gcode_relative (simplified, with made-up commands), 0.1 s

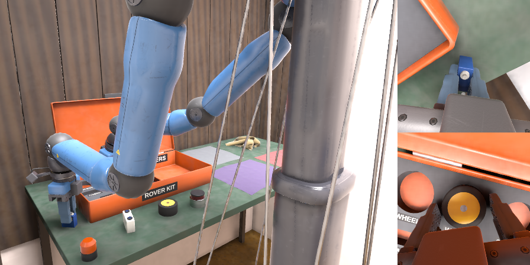R 668 55 58, 36 13 -92, 35 -94 0, 76. L 500 263 32, 0 0 -100, -66 75 0, 19. Base. Camera -341 534 492, 69 -68 -24, -70 -72 1

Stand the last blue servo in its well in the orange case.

T1 G91 G1 X-1.0 Y-0.3 Z9.0 A0.0 B0.0 C0.0 S76.4
T2 G91 G1 X0.0 Y0.0 Z0.0 A0.0 B0.0 C0.0 S0.0
